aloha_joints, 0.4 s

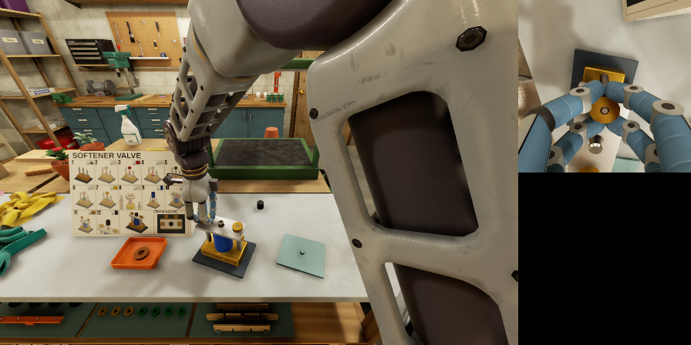R joints -40 25 104 0 51 47, 678 348 150, 1 1 -100, 99 -11 1, 0, tips 20 -7 147, 18 8 147, -18 8 148, -18 -8 146. Torso joints 439. Camera 288 190 551, 84 0 -54, 0 -100 0
[-0.705, 0.439, 1.809, -0.002, 0.883, 0.818, 0.00, 0.020, -0.007, 0.147, 0.018, 0.008, 0.147, -0.018, 0.008, 0.148, -0.018, -0.008, 0.146, 0.439]

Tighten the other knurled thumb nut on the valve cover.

[-0.692, 0.410, 1.772, 0.000, 0.954, 0.769, 0.05, 0.020, -0.012, 0.146, 0.018, 0.012, 0.146, -0.018, 0.012, 0.147, -0.018, -0.013, 0.145, 0.439]
